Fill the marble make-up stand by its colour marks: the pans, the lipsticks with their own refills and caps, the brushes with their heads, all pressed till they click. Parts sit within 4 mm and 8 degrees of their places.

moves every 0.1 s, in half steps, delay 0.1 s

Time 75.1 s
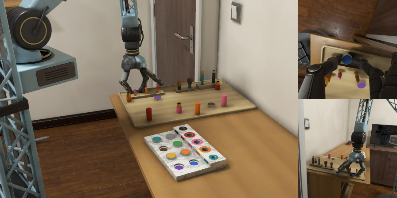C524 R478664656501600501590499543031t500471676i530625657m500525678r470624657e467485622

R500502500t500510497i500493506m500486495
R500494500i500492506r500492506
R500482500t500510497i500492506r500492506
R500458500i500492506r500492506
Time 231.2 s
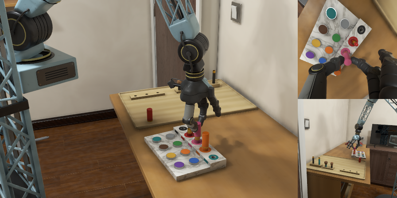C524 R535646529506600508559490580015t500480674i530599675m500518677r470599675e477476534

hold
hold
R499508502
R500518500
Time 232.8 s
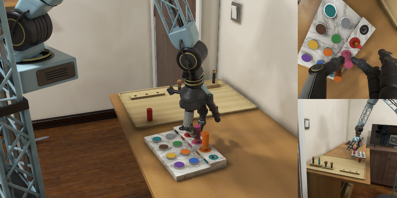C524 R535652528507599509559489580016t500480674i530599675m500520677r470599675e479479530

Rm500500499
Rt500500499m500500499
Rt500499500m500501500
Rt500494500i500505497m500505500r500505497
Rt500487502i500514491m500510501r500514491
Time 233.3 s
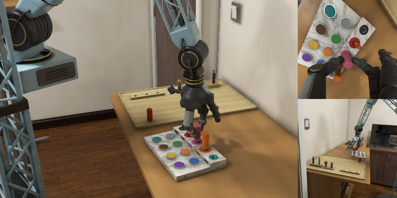C524 R535652529506600508559490580020t500478674i530599675m500522677r470599675e480479533

Rt500486502i500519487m500511501r500519487
Rt500491501i500516489m500507500r500516489
Ri500512491m500503500r500512491
Rt500499500i500508494r500507494
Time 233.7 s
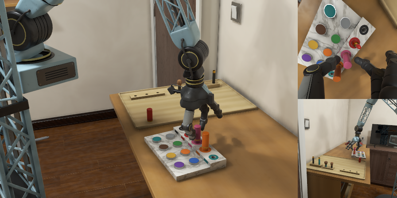C524 R535652529506600508559490580043t500466676i530616664m500532678r470616664e480479533

R498492499r500505496
R498482499
R499462502i500501499
R494448508
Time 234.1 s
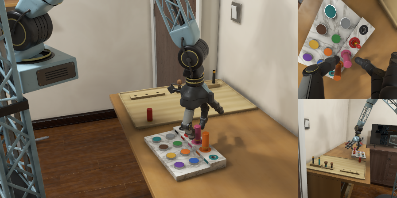C524 R535650528506600508559490580044t500465675i530624658m500533678r470625657e479478533

R477450535
R452466564m500499500
R438482588499500502500t500504500m500496500
R432490594
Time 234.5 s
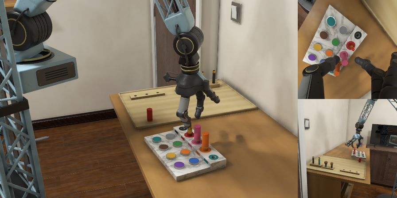C524 R530641535506600508559490580044t500465675i530624657m500533678r470625657e472470538

R431496596t500504500m500496500
R432500594t500502500m500497500
R432506594t500511497i500496504m500483495r500497502
R433510595t500501500i500500499m500499500r500500499
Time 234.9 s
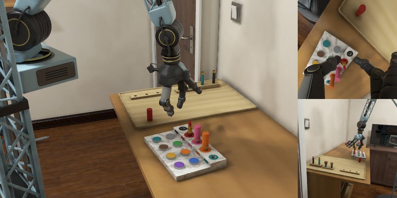C524 R516640554506600507559491580036t500469675i530624657m500528678r470625657e467465550

R432514594502502501500t500505499i500499501m500493498r500499500
R433516592t500497502i500502498m500507503r500503498
R440522582
R451526569t500497501i500501499
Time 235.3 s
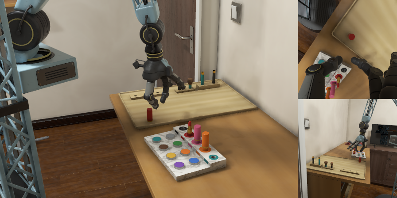C524 R502642573506600507560491579025t500474675i530624658m500521676r470624657e466463561

R466528547
R479526527m500501500
R489518512
R497510505
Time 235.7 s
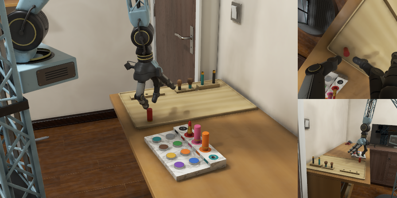C524 R494648583505600507560491579032t500471676i530624657m500526678r470625657e469466569

hold
hold
hold
hold
hold
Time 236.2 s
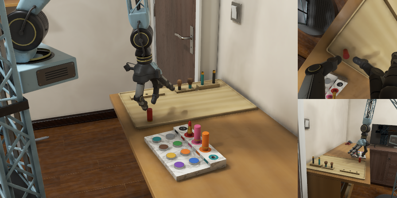C524 R494649584505600507560491579033t500471676i530625657m500527678r470624657e470467569

R498508499
R498516499
R498528499
R500536500t500501500m500498500
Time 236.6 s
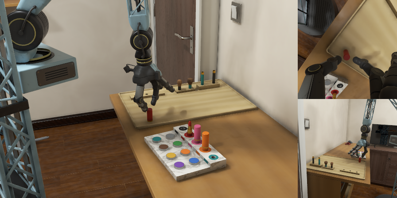C524 R494651584505600507560491579033t500471676i530625657m500527678r470624657e472468568

R499534502t500505500m500494500
R502524501498498499500t500508500m500491500
R500510500t500510500m500495500
R500504500500500500500t500505500m500494500
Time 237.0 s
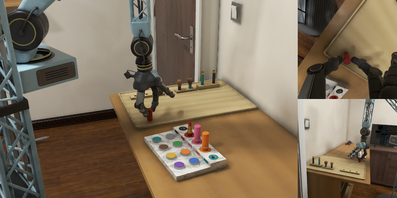C524 R494657584505600507559491580021t500476676i530625657m500520678r470624657e478473569

Rt500505498i500499501m500490496
Rt500516493i500494505m500470486r500497503
Rt500527486i500493506m500456474r500493506
Rt500529485i500492506m500456474r500490508
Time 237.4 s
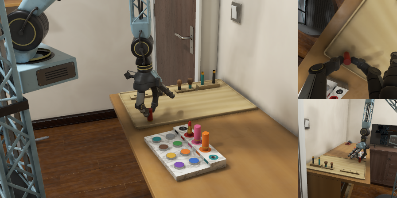C524 R494657584505600507560491580016t500478675i530621660m500518677r470623659e479474569

R500498500t500530485i500492506m500455473
R500490500i500492506r500492506
R500480500i500492505m500454472r500492505
R506464492i500492505r500492505
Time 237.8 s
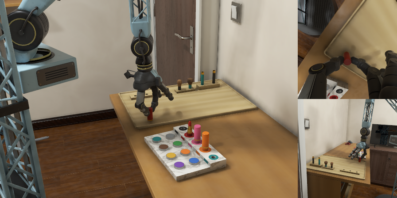C524 R494656584505600507560491580015t500480675i530612667m500518677r470613667e478473569

R514450483i500492505r500492505
R530442462i500492505r500492505
R545440444i500492505r500493504
R561446428e462472467
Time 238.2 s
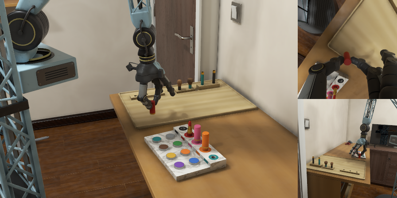C524 R498646579505600507560491580015t500480675i530602673m500518677r470602673e470466566

R565456421e475482469
R571464420500502500500e489492463
R571470416r500498501e499500458
R571476413e505506460
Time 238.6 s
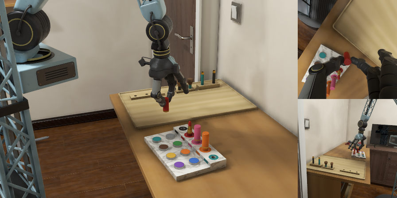C524 R512637563505600508560491579015t500480675i530598676m500518677r470599675e464462558

R569482416e511512462
R562488426e514514466
R554492438498502499500e516514470
R539498454
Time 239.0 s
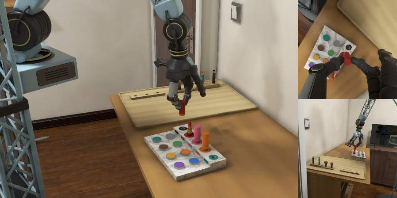C524 R525634547505600508560491579015t500480675i530598676m500518677r470598675e466464550

R526502469
R513504485
R506504494
hold
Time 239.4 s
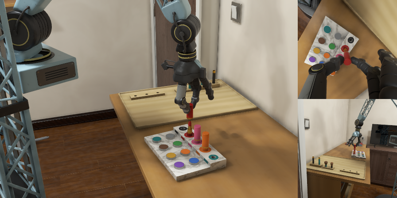C524 R530634541505600507561491579015t500480675i530598676m500518677r470598675e468466546

hold
hold
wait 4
R500506500499500502500
R498516499496500502500
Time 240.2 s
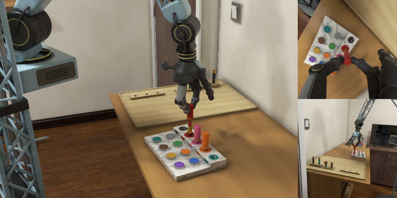C524 R530635541506600507561491579015t500480675i530598676m500518677r470598675e469466546

R498526499
R498534499500500500500
R499538494505500496500
R496538492507500493500
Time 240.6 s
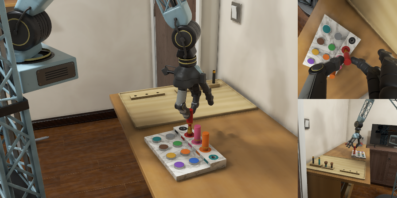C524 R530640541505600506561492579015t500480675i530598676m500518677r470598675e472469547

R496526495506500494500
R497514501
R502504504
R506502506
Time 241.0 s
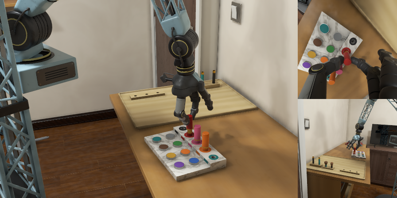C524 R530645540507599509561488579015t500480675i530598676m500518677r470598675e475472539

R506504509
R506502509497500501500
R502500504496500502500
R500500500496500502500
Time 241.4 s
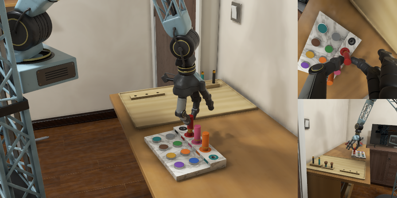C524 R531645542507599508561489579015t500480675i530598676m500518677r470598675e476473541

R498504496498500503500
R498504496498500503500
R498502499496500502500
hold
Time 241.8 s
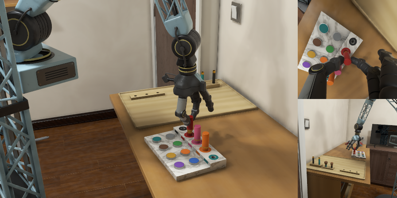C524 R530646541505600506561492579015t500480675i530598676m500518677r470598675e477473544

hold
R498500499
hold
hold
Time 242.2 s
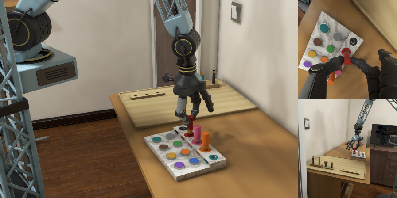C524 R530646541505600505561493579015t500480675i530598676m500518677r470598675e477473546

R500508500
R500518500
R498526499503500499500
R496526499505500496500
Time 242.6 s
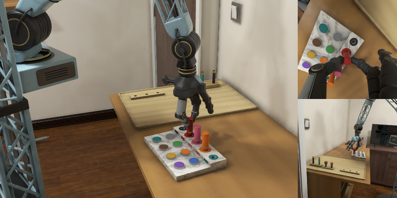C524 R530648541505600505561493579015t500480675i530598676m500518677r470598675e478474545

R494526498506500494500
R494532498505500496500t500530485i500500499m500452471r500499500
R496532499t500530485m500451470
R500524500503500499500t500530485i500499500m500450469r500499500
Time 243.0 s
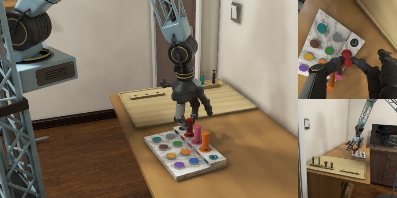C524 R529652541508599509560488579015t500481674i530597675m500519677r470597676e479476539

Ri500497501r500498501
hold
Rt500524489i500498501m500458477
R501508503498500503500t500510497i500501500m500482494r500501500
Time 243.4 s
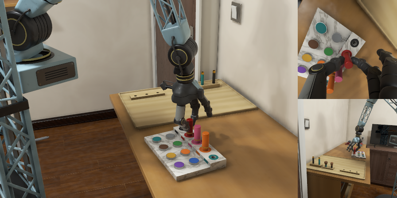C524 R530652541508599509560488579014t500481673i530595676m500519677r470595676e479477537

R503504502497500505500t500499500i500502499m500499500r500501499
R505502503494500506500m500499500
R503500502495502504500t500499500m500499500
R501500503496500502500m500500499
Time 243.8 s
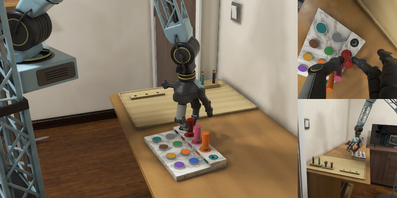C524 R530652541505600507561491579019t500479674i530596675m500521678r470596676e480477541

Rt500498500m500502500
Rt500493500i500508496m500507499r500509496
Rt500486501i500518490m500512500r500516491
Rt500486501i500520488m500510500r500517490
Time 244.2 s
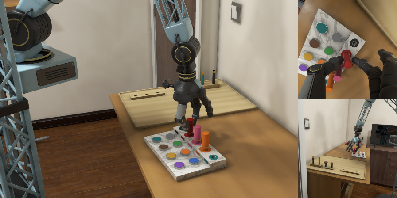C524 R530652541505600506561493579027t500475674i530601673m500525678r470601674e481477544

Rt500491501i500517488r500516489
R500498500t500497501i500511491m500501500r500513490
R500490500i500507494r500510492
R500480500
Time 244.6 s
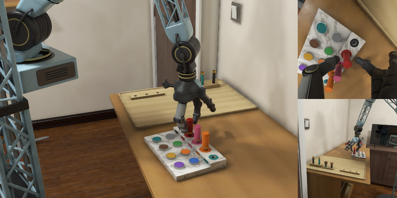C524 R530651541505600506561493579045t500465675i530621660m500533678r470620661e481477544

R500462500i500502498
R501444503
R507438529i500501499
R515444563t500501500m500499500
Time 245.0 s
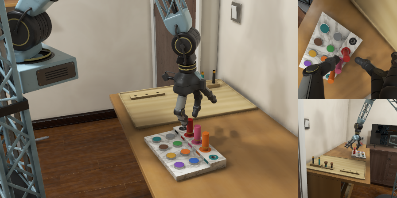C524 R530643541505600506561492579045t500465676i530624657m500533678r470624657e476472545

R523460595t500504500m500495500
R527474610t500508500
R527484614t500504500m500495500
R528488616502500501500t500504500m500495500
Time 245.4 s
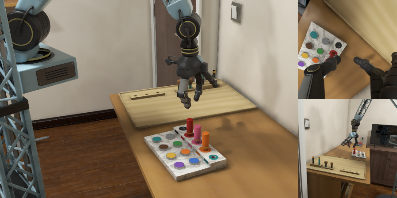C524 R535635560505600505561493579036t500470676i530624657m500529678r470624657e472467558

R528492616t500504500m500495500e503506570
R527494614t500503500m500496499e504510573
R525496616501500498500t500512497i500497503m500482494r500496504e503512570
R527496617t500501500i500501500m500499500r500501499e504514565
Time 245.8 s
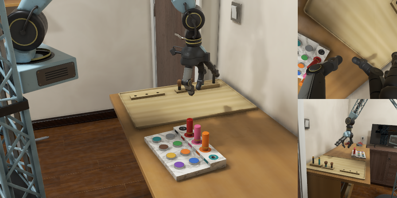C524 R540634584504600506561493579026t500474675i530624657m500523677r470624657e472469573

R527498614t500505499i500499502m500493499r500499501e504518565
R529498614t500497501i500501499m500508503r500502498e505520564
R528500616503500499500t500497501e505522564
R528500616i500502498e506524562
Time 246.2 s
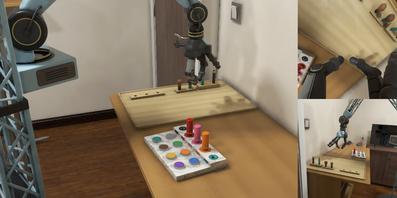C524 R546633607505600506561492579018t500477675i530622659m500519677r470624658e473472587

R527502614i500504496
R527504614501500498500
R527506614
R527508614i500503497
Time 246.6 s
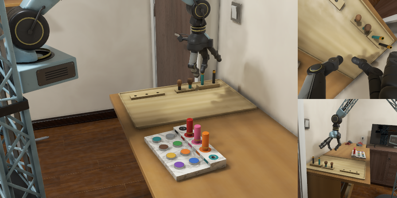C524 R551634631505600507561492579025t500475675i530622660m500523678r470624657e474478600

R528512613
R526514612
R524516601
R521518587504500498500i500503497
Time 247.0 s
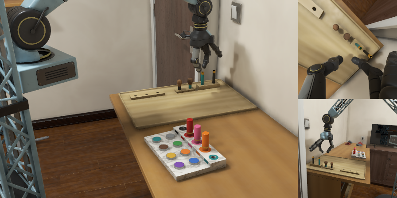C524 R556636654505600506561492579025t500475675i530621660m500523678r470624657e476487613

R515520561
R509520540
R504514519i500503497
R502510508
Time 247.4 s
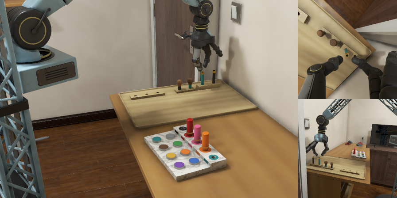C524 R559640666505600508561491579025t500475675i530620661m500523678r470624657e478495620

Ri500503497
Ri500503497
Ri500503497
Ri500503497
Ri500503497
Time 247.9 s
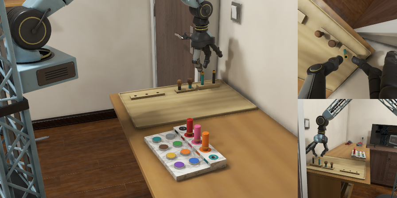C524 R559641666506600508561490579025t500475675i530616664m500523678r470624657e478496621

Ri500504496
hold
Ri500506495
hold
R498504499
R498512496498498499500i500505496
R498526496i500505496
